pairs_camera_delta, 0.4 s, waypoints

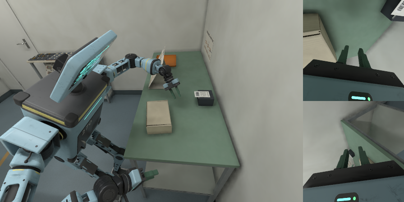R 7 321 621, 81 5 59, -45 70 56, 30. L 188 -35 1046, 44 89 11, 84 -36 -41, 30. Base. Camera 802, -8 -76 -64

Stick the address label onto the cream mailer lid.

R: position x=+0 y=+0 z=+0 | L: position x=-19 y=-29 z=+37 rotation rx=-0.3 ry=-2.8 rz=-2.5 | base forward=+2 left=-6 turn_left=-3.5
